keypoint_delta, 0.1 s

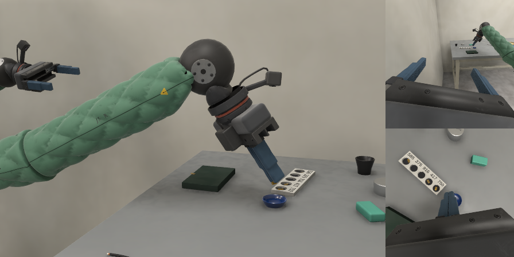R 129 226 682, 52 85 -1, 38 -24 -89, 0. L -367 104 1204, 92 7 -40, -40 26 -88, 110. Camera 1093, -1 21 98, 100 3 0

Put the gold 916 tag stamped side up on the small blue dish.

R487512485504498493502497493 L500500500
